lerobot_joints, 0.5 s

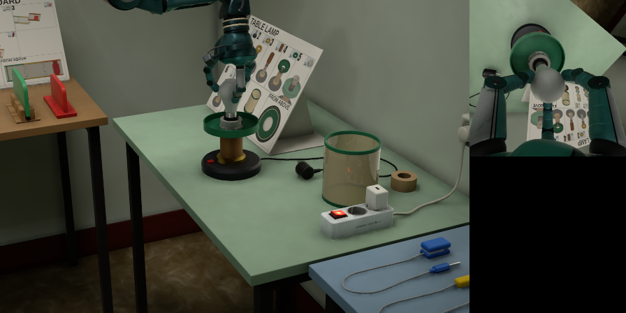R joints -1 49 42 -23 -95 -83, 623 13 1008, 3 30 -95, 12 95 30, 52, tips 0 -33 152, 30 17 152, -31 18 152. Torso joints 840. Base. Camera -141 -1592 1605, 40 83 -40, 90 -43 0
{"j1.pos": -1.3, "j2.pos": 49.5, "j3.pos": 41.9, "j4.pos": -22.5, "j5.pos": -94.9, "j6.pos": -82.8, "grip.pos": 36, "thumb_x.pos": 0.0, "thumb_y.pos": -33.3, "thumb_z.pos": 152.2, "index_x.pos": 30.0, "index_y.pos": 17.3, "index_z.pos": 152.0, "middle_x.pos": -30.9, "middle_y.pos": 17.9, "middle_z.pos": 151.8, "t1.pos": 839.6, "forward.pos": 0.0, "left.pos": 0.0, "turn_left.pos": 0.0}

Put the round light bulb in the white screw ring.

{"j1.pos": -1.5, "j2.pos": 48.4, "j3.pos": 43.6, "j4.pos": -10.6, "j5.pos": -112.8, "j6.pos": -29.2, "grip.pos": 25, "thumb_x.pos": 0.0, "thumb_y.pos": -22.5, "thumb_z.pos": 149.1, "index_x.pos": 14.7, "index_y.pos": 13.4, "index_z.pos": 147.2, "middle_x.pos": -14.8, "middle_y.pos": 10.3, "middle_z.pos": 146.7, "t1.pos": 839.4, "forward.pos": 0.0, "left.pos": 0.0, "turn_left.pos": 0.0}
